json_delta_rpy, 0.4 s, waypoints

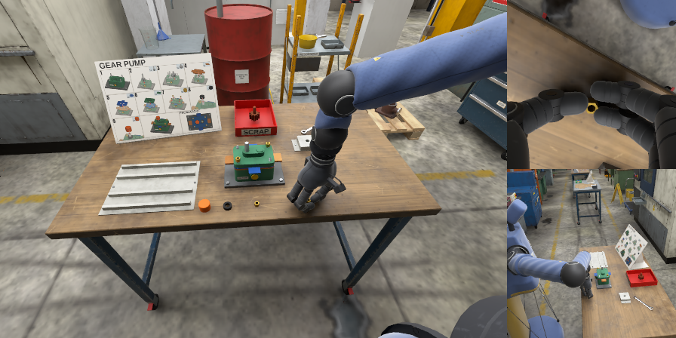R 525 -283 4, 0 0 -100, -29 96 0, 4, tips 0 -15 159, 15 8 159, -15 14 161. Base. Head -12 45. Camera 135 -24 586, 69 -15 -71, -21 -98 0

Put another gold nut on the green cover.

{"arm": {"position": {"x": 6.0, "y": 4.7, "z": 43.6}, "rotation": {"roll": 0.1, "pitch": 0.0, "yaw": 0.5}, "grip": 0.00, "thumb": {"thumb_x": 0.0, "thumb_y": 3.1, "thumb_z": -1.8}, "index": {"index_x": 0.0, "index_y": -0.4, "index_z": 0.1}, "middle": {"middle_x": 0.0, "middle_y": -5.1, "middle_z": -2.1}}}
